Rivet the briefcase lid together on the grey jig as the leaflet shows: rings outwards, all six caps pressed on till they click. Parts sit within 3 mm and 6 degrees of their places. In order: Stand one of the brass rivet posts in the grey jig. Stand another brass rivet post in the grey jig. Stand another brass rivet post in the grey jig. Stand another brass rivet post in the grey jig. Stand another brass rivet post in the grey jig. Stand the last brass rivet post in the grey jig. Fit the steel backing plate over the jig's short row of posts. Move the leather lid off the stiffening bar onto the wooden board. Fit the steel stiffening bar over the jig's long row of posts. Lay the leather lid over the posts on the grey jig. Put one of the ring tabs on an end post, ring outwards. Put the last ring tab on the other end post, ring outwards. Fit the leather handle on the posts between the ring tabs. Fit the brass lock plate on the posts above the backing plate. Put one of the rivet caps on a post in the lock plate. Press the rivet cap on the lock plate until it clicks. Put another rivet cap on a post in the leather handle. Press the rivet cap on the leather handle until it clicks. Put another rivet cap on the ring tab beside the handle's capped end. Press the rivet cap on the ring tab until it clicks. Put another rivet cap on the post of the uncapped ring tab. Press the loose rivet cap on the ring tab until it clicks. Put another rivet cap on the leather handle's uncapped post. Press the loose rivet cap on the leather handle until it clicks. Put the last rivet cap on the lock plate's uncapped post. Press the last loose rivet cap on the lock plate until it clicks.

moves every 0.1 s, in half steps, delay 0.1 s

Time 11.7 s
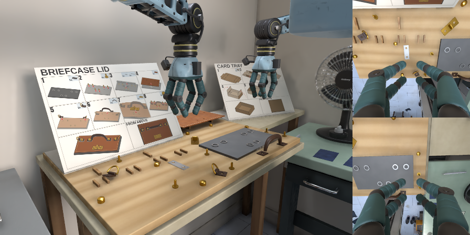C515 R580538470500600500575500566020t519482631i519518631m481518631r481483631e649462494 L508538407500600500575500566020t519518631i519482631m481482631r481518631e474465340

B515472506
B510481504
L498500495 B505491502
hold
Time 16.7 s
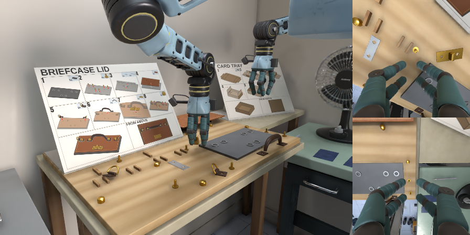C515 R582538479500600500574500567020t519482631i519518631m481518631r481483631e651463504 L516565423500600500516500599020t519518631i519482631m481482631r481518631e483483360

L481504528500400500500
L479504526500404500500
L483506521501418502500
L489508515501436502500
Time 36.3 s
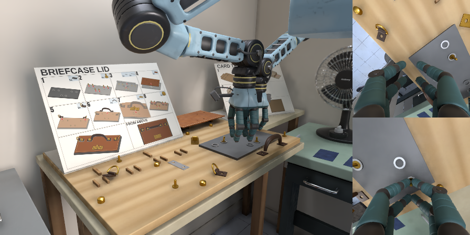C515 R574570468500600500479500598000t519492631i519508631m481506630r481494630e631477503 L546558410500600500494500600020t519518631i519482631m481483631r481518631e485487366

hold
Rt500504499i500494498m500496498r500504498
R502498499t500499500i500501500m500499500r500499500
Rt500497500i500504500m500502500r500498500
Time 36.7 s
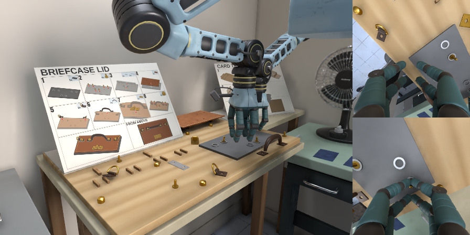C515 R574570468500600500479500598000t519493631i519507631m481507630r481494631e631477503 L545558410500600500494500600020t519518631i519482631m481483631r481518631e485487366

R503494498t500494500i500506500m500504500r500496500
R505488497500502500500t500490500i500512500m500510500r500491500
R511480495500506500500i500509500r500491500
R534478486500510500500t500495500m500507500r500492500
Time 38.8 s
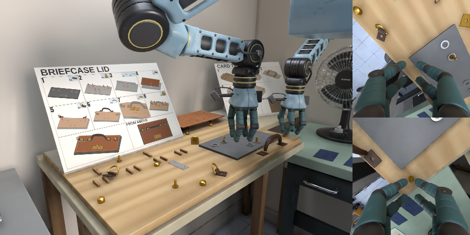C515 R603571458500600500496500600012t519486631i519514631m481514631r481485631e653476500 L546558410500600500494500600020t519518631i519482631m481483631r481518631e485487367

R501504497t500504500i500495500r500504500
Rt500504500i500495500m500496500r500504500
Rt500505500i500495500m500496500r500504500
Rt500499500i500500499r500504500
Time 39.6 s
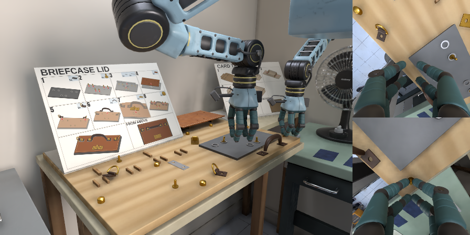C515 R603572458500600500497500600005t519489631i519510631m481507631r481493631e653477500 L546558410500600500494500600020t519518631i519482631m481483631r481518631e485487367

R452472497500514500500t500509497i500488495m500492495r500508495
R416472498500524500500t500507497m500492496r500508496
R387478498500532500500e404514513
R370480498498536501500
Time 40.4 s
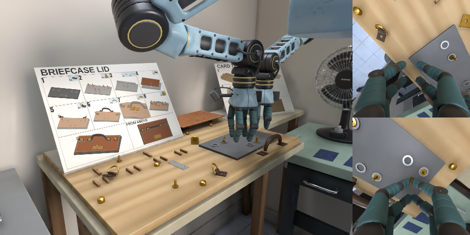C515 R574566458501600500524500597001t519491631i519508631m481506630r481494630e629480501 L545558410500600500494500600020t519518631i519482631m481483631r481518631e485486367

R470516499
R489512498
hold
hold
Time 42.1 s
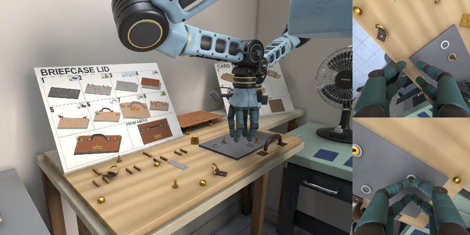C515 R567569458500600500531500595001t519491631i519508631m481506630r481494630e623484499 L545558410500600500494500600020t519518631i519482631m481483631r481518631e485486367

hold
R502502499
hold
hold
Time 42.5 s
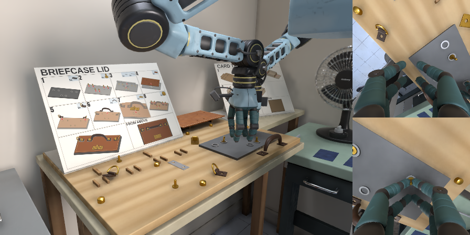C515 R567570458500600500531500595001t519491631i519508631m481506630r481494630e623484499 L545558410500600500494500600020t519518631i519482631m481483631r481518631e485486367

Rt500503499i500494497m500496498r500504498 L493502493500488500500
R502498499t500501500i500501500m500501500r500501500 L483504485500476500500
R502496499t500498500i500502500m500502500r500498500 L462506470500458500500
R502494499t500496500i500504500m500504500r500496500 L443510457500446500500
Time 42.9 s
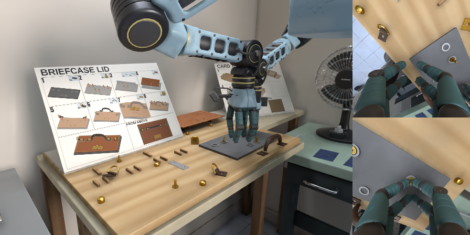C515 R567570458500600500531500595002t519491631i519509631m481507630r481494630e623484499 L544558409500600500488500599020t519518631i519482631m481483631r481518631e485486365

R502488499t500491499i500509499m500508500r500490500 L419514439500438500500
R504482502500502500500t500492500m500508501 L400518426500436500500
R507468510500510500500t500495500i500506500m500507501r500492501 L390518418500434500500
R515456521500520500500i500502500 L385518414498434501500
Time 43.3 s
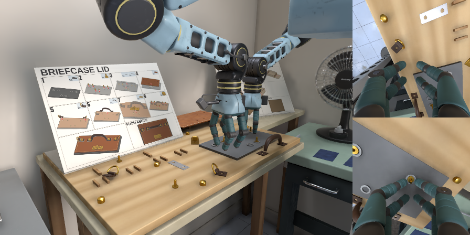C515 R567568459500600500532500595019t519482631i519517631m481515630r481486630e624483500 L529561398501600500451500587020t519518631i519482631m481483631r481518631e483478340

R527452542500534500500 L387520415498434501500
R541458562500546500500 L391520420499434503500
R546468570500554500500m500501500r500499500 L405518430499434503500
R543478565500556500500 L422516444499436503500
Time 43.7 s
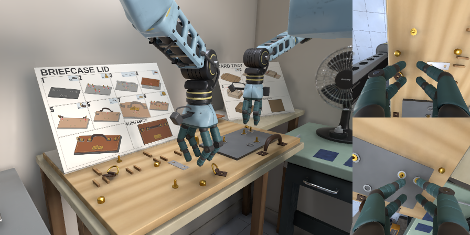C515 R570561464500600500547500588020t519482631i519518631m481517631r481483631e632479502 L512564385501600500424501565020t519518631i519482631m481483631r481518631e487469325

R534486549499548498500 L449516462500446500500
R525492536501538497500 L472516478500458500500
R514496520502522499500 L488512489500476500500
hold
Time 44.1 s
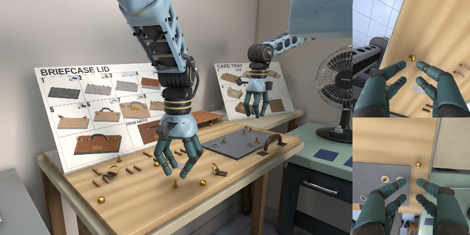C515 R576558474500600499571501570020t519482631i519518631m481518631r481482631e642476503 L501567378501600500407501536020t519518631i519482631m481483631r481518631e490464319

R504498502500504500500
hold
hold
R502500499
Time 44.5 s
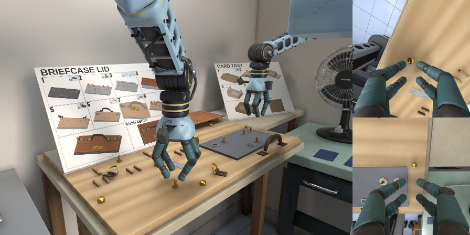C515 R577558475500600500575500567020t519482631i519518631m481518631r481482631e643475503 L500568377501600500405501531020t519518631i519482631m481483631r481518631e490464319

hold
L503498501
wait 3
L504510499t500495500i500505500m500504500r500495500
L506522501
L504524499t500495500i500506500
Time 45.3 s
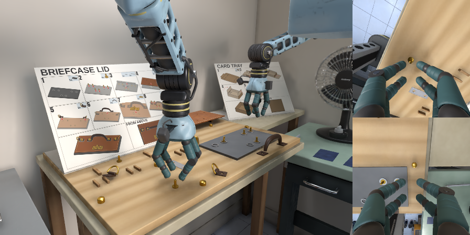C515 R577558475500600500574500567020t519482631i519518631m481518631r481482631e643475503 L500568378501600500405500531018t519517631i519483631m481483631r481517631e490464320

L504518499t500495500i500506500m500504500r500495500
L502510499499498503500t500495500i500506500m500504500r500495500
Lt500495500i500506500r500495500
Lt500499500i500503500m500504501r500495500
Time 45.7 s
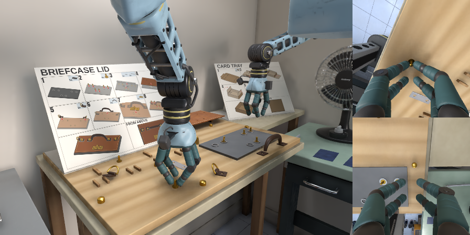C515 R577558475500600500574500567020t519482631i519518631m481518631r481482631e643475503 L501572378500600500405500531005t518510631i519490631m481488631r481511631e489466321

L503500501500500500500t500501500i500500499m500504500r500495500
Lm500504500r500495500
Lm500505500r500497500
L502492499t500495498i500507498m500504498r500496498
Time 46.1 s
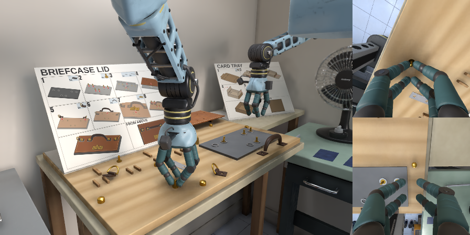C515 R577558475500600500574500567020t519482631i519518631m481518631r481482631e643475503 L501572378500600500405500531005t518511631i519490631m481492631r481506631e489467322

L504484502t500492497i500512496m500509496r500492496
L512478521500496500500i500512496m500509495r500491495
L525476546500490500500
L542482578500482500500e473534560
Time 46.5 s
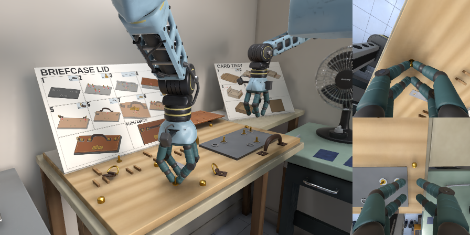C515 R577558475500600500574500567020t519482631i519518631m481518631r481482631e643475503 L501570379500600500405500530001t518509631i519492631m481493631r481505631e489466321

L556490605500476500500i500511495
L563494622500472500500
L567496631500472500500
L569496635500472500500
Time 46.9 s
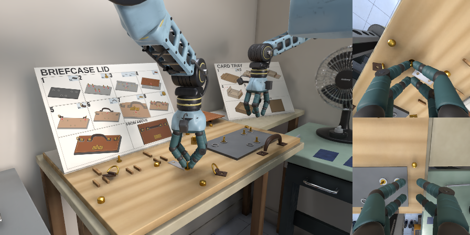C515 R577558475500600500574500567020t519482631i519518631m481518631r481482631e643475503 L509568395500600499402500518001t518509631i519492631m481493630r481505630e484474334

L572496635503472501500e503562637
L572494632503472501500
L568494626503472501500
L558496608502470499500
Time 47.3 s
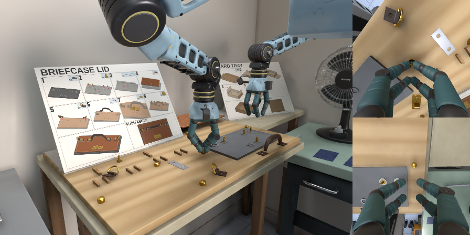C515 R577558475500600500574500567020t519482631i519518631m481518631r481482631e643475503 L521568418500600499400500501001t518509631i519492631m481493630r481505630e484486358

L547500585502472499500
L530504554502476499500
L518506529503482501500
L508504512503488501500
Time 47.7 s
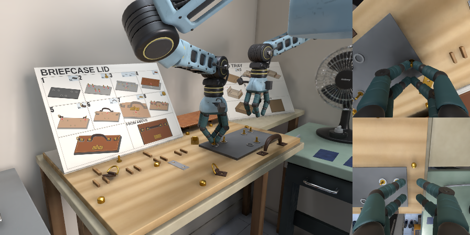C515 R577558476500600500574500567020t519482631i519518631m481518631r481482631e643475503 L530568435500600499401500484001t518509631i519492631m481493630r481505630e489492373

L502502503
hold
hold
hold
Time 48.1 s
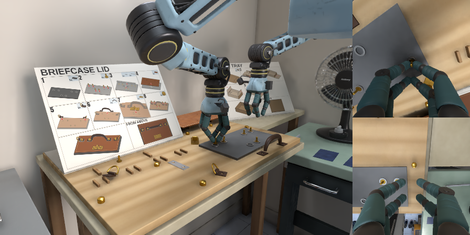C515 R577558475500600500574500567020t519482631i519518631m481518631r481482631e643475503 L531568437500600500402500479001t518509631i519492631m481493630r481505630e490493375

hold
L501500497
L499500496
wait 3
L502500499
L502502499
L502504499
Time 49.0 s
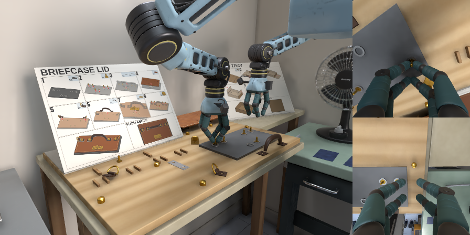C515 R577558475500600500574500567020t519482631i519518631m481518631r481482631e643475503 L530568436500600500402500479001t518509631i519492631m481493630r481505630e490493374

L502506499
L501508497
L501508497
L501506497
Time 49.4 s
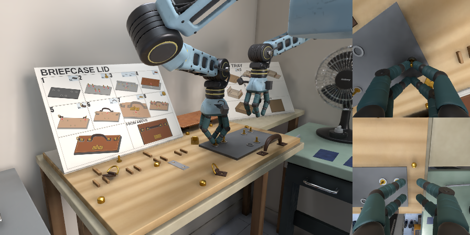C515 R577558475500600500574500567020t519482631i519518631m481518631r481482631e643475503 L531570436500600500402500479001t518509631i519492631m481493630r481505630e491494374

hold
hold
R495498506 Lt500495498i500509496m500506497r500494497
R484498519 L501498497t500498499i500503499m500502499r500498499
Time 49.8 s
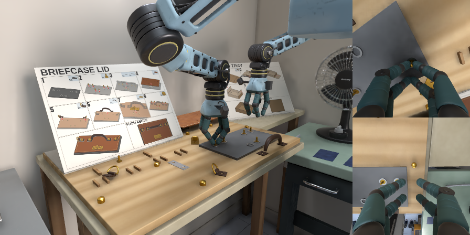C515 R577558476500600500574500567020t519482631i519518631m481518631r481482631e643475503 L531570436500600500402500479001t518509631i519492631m481493630r481505630e491494375

R467498537 L501496497t500501500i500499500m500499500r500501500
R453500552e465494505 L499494498t500503500i500497500m500497500r500503500
R453500552 L499490498t500505500i500495500m500495500r500505500
R461498542 L495484496500502500500t500509500i500490500m500491500r500511500
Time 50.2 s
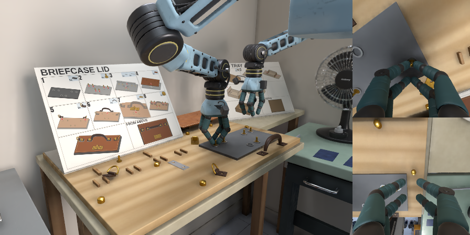C515 R571558482500600499574500567020t519482631i519518631m481518631r481482631e638475503 L530570436500600500402500479006t518512631i519490631m481491631r481507631e490493374

R477498523 L487472492500514500500t500506500i500492500
L478464486500532500500t500503500i500495500
L455466478500556500500m500497500
L434476468500574500500
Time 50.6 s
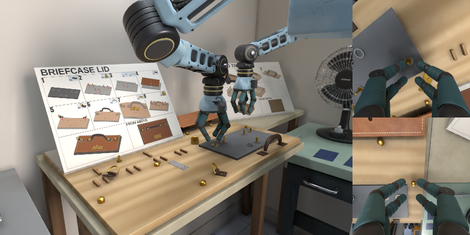C515 R567558487500600499575500567020t519482631i519518631m481518631r481482631e637475503 L528566435500600500401500486020t518518631i519482631m481484631r481516631e489491373

L419488461500584500500
L413494458500588500500e470450450
L413498458500590500500
L413498458500590500500
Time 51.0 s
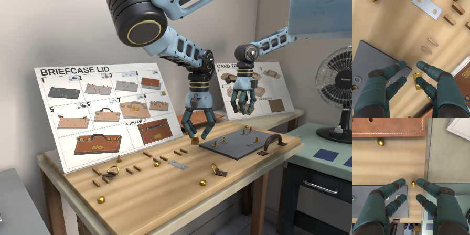C515 R567558487500600500574500567020t519482631i519518631m481518631r481482631e637475503 L514563429501600500408500539020t518518631i519482631m481482631r481518631e482481362

L413500458498590501500
L413498458499590503500
L413500458501592502500
L413498458501592502500
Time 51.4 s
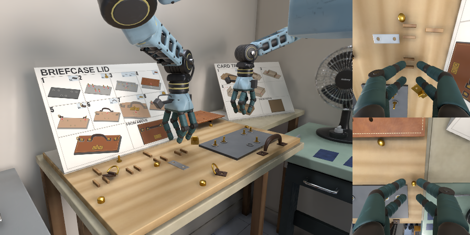C515 R567558487500600500574500567020t519482631i519518631m481518631r481482631e637475503 L498563422500600500441500581020t518518631i519482631m481482631r481518631e480475354

L413500458500590500500
L413500458499590503500
L414500457499590503500
L415498459501592502500
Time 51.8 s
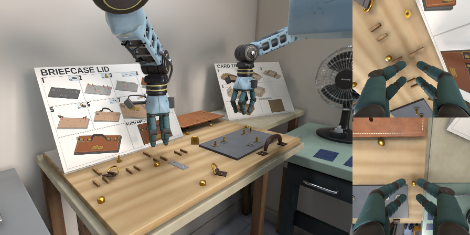C515 R567558487500600500574500567020t519482631i519518631m481518631r481482631e637475503 L483563415500600500492500600020t518518631i519482631m481482631r481518631e480471347

L414500460500590500500
L418506462500588500500e499486488
L431516467499576503500
L448522475501560502500
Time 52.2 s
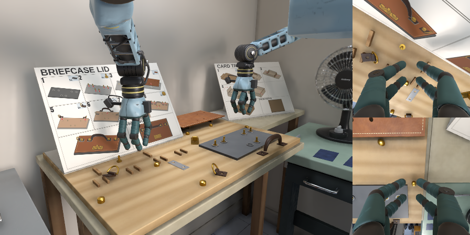C515 R567558487500600500574500567020t519482631i519518631m481518631r481482631e637475503 L468564408501600500544500590020t518518631i519482631m481482631r481518631e480469343

L469524483501536502500
L484518491
L494510495
hold
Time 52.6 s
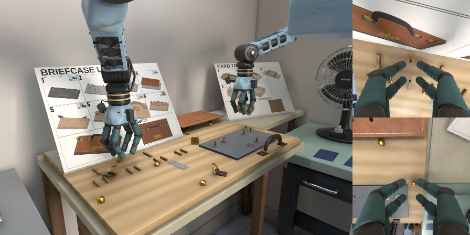C515 R567558487500600500574500567020t519482631i519518631m481518631r481482631e637475503 L463567405501600500561499579020t518518631i519482631m481482631r481518631e480470344

hold
L502498499498500501500
hold
L503498501
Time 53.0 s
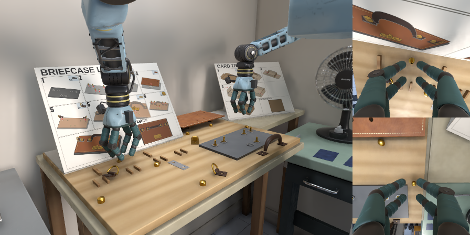C515 R567558487500600500574500567020t519482631i519518631m481518631r481482631e637475503 L462568405500600500562500579020t518518631i519482631m481482631r481518631e480470344

hold
L504504499
L506508498
L506512498
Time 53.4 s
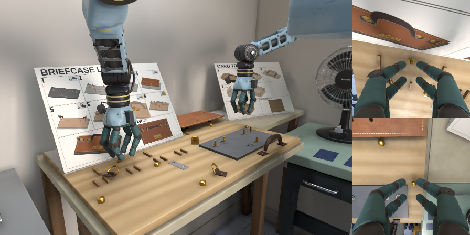C515 R567558487500600500574500567020t519482631i519518631m481518631r481482631e637475503 L462568405500600500562500579020t518518631i519482631m481482631r481518631e480470344

L506512498
L503514498
L503516498
hold
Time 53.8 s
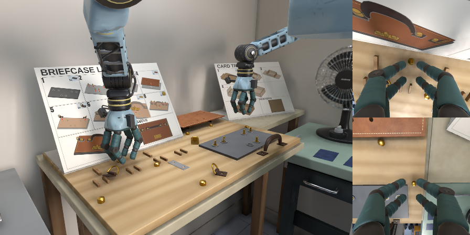C515 R567558487500600500574500567020t519482631i519518631m481518631r481482631e637475503 L463571405500600500562500579020t518518631i519482631m481482631r481518631e480471345

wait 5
L503498501
hold
hold
Lt500495500i500506500m500504500r500496500
hold
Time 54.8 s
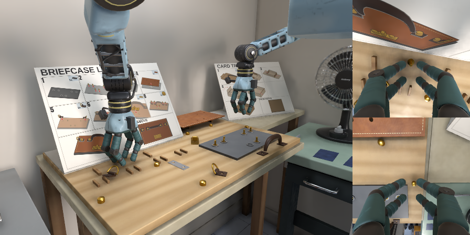C515 R567558487500600500574500567020t519482631i519518631m481518631r481482631e637475503 L463572405500600500562500579020t518518631i519482631m481482631r481518631e480472346

Lt500495500i500506500m500504500r500496500
Lt500495500i500506500m500504500r500496500
Lt500495500i500506500m500504500r500496500
Lt500495500i500506500m500504500r500496500
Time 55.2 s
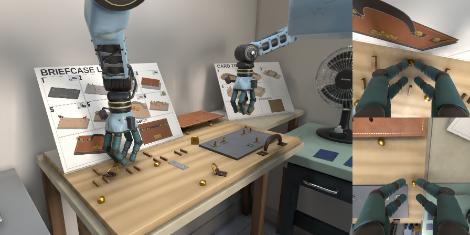C515 R567558487500600500574500567020t519482631i519518631m481518631r481482631e637475503 L463572405500600500562500579006t518511631i519489631m481487631r481513631e480472346

Li500504500m500504500r500496500
Lt500500499i500501499m500504500r500496500
Lt500500499m500504500r500496500
Lm500504500r500496500
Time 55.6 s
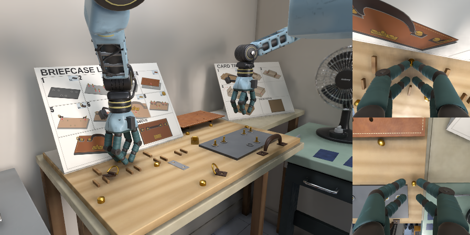C515 R567558487500600500574500567020t519482631i519518631m481518631r481482631e637475503 L463572405500600500562500579004t518510631i519491632m481491631r481508631e480472346

Lt500498499i500504498m500501499r500499499
Lt500495498i500509496m500505497r500495497
Lt500496499i500507498m500503498r500497498
hold
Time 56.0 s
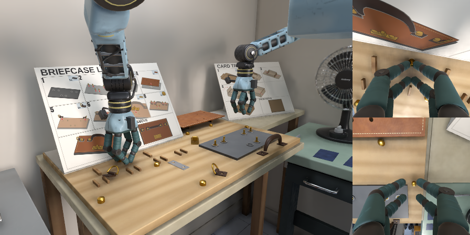C515 R567558487500600500574500567020t519482631i519518631m481518631r481482631e637475503 L463572405500600500562500579002t518510631i519492631m481493630r481507630e480472346

L503494501
L503488501
L514480503500504500500r500497499
L535476508500510500500
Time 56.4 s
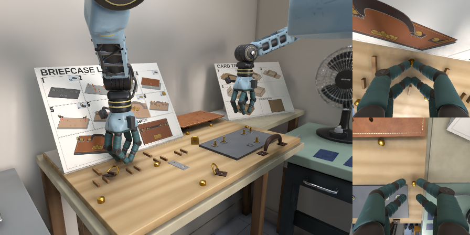C515 R567558487500600500574500567020t519482631i519518631m481518631r481482631e637475503 L463571405500600500562500579002t518510631i519492632m481493630r481507630e480471345

L565476513500520500500
L597482520500532500500
L620488526500540500500t500495498i500507497m500504498r500496498
L635492530500542500500i500508497r500495498
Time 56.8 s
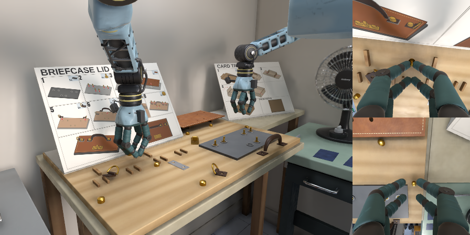C515 R567558487500600500574500567020t519482631i519518631m481518631r481482631e637475503 L475567408500600500572500570002t518510631i519492632m481493630r481507630e480470344

L641494531500542500500e495510542
L642494533499544498500
L642494533499544498500
L642492533501544497500m500505498
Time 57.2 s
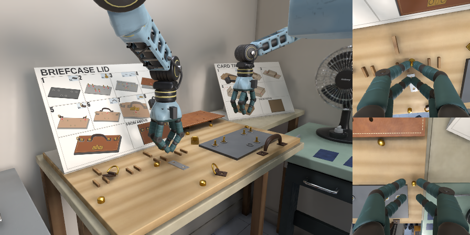C515 R567558487500600500574500567020t519482631i519518631m481518631r481482631e637475503 L499567414499600500587501549001t518509631i519492632m481493630r481506630e479473353

L643492530502542499500t500497499i500505498m500503499r500498499
L643492530502542499500
L643494530500542500500
L641492531499544498500
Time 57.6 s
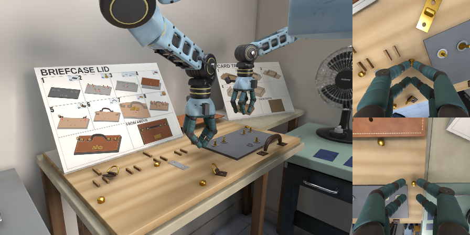C515 R567558487500600500574500567020t519482631i519518631m481518631r481482631e637475503 L520566419499600500596501528002t518510631i519492632m481493630r481507630e480477363

L641494531499544498500
L635494530501544497500
L621500528502538499500
L600512521502532499500
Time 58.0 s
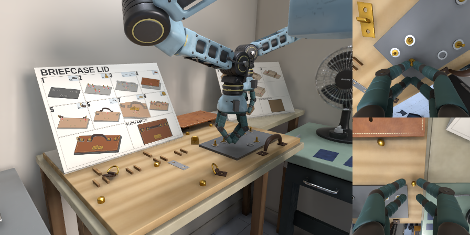C515 R567558487500600500574500567020t519482631i519518631m481518631r481482631e637475503 L544565425499600499600501502002t518510631i519492632m481493630r481507630e487484381

L572518513502522499500t500496498i500507497r500496498
L543520506t500495498m500505498r500495498
L521514502t500494498i500509497m500506498r500494498
Lt500495498i500508497m500505498r500495498
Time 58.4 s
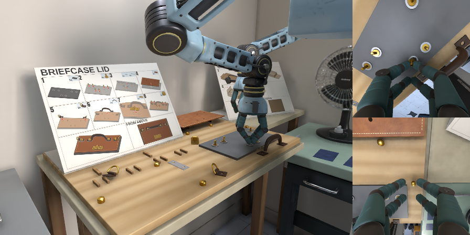C515 R568558487500600500574500567020t519482631i519518631m481518631r481482631e637475503 L559567428500600500599500487001t518509631i519492632m481493630r481506630e496489392

Lt500497499i500506498m500502499r500498499
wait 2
Lr500497499
hold
L499500496
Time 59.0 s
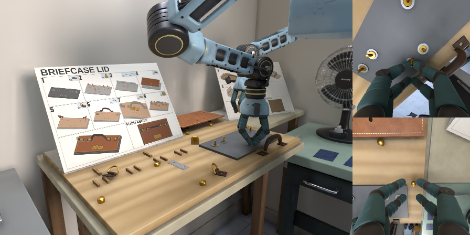C515 R567558487500600500574500567020t519482631i519518631m481518631r481482631e637475503 L559568428500600500599500486002t518510631i519492632m481493630r481507630e496490392

hold
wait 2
L497500495
L494502495
hold
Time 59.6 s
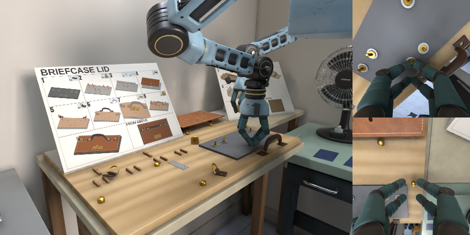C515 R567558487500600500574500567020t519482631i519518631m481518631r481482631e637475503 L559568428500600500599500486002t518510631i519492632m481493630r481507630e496490392

L498502497
L501504497
L501508497
L501508497
